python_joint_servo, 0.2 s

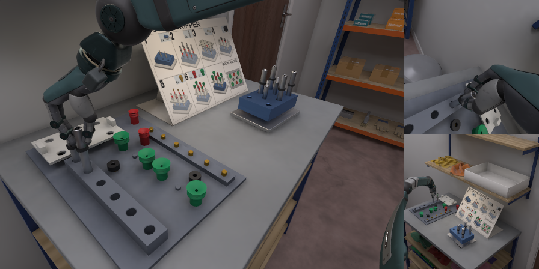R joints -34 38 71 34 0, 632 402 118, 0 0 -100, 83 56 0, 9, tips 15 33 124, 24 58 126, 7 56 125. Torso joints 480. Base. Camera 224 507 365, 57 -62 -54, -71 -70 5
arm.servo_j([-0.591, 0.663, 1.243, 0.589, -0.003])
arm.gripper.move(0.009)
arm.move_thumb(0.015, 0.033, 0.124)
arm.move_index(0.024, 0.058, 0.126)
arm.move_middle(0.007, 0.056, 0.125)
torso.move(0.480)
base.move(0.000, 0.000, 0.000)

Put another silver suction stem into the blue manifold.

arm.servo_j([-0.582, 0.631, 1.247, 0.617, -0.003])
arm.gripper.move(0.000)
arm.move_thumb(0.016, 0.041, 0.122)
arm.move_index(0.023, 0.054, 0.124)
arm.move_middle(0.006, 0.053, 0.123)
